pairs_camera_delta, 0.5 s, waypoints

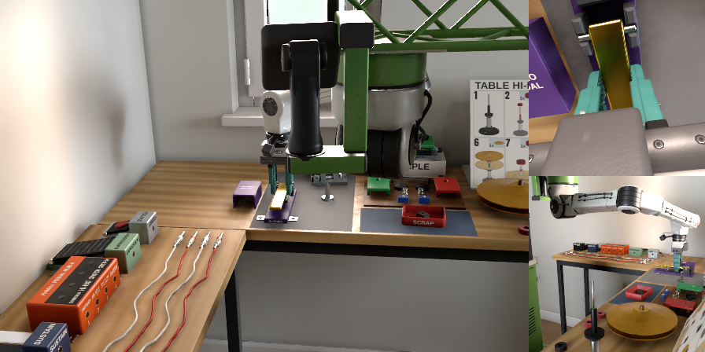R 44 32 1580, 4 94 35, 99 3 -17, 29. Base. Camera 633, -4 -94 -35

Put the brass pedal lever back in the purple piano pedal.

position x=+0 y=+1 z=+1 rotation rx=-0.2 ry=-0.1 rz=+0.2 grip=+14 | base forward=+0 left=+0 turn_left=+0.0
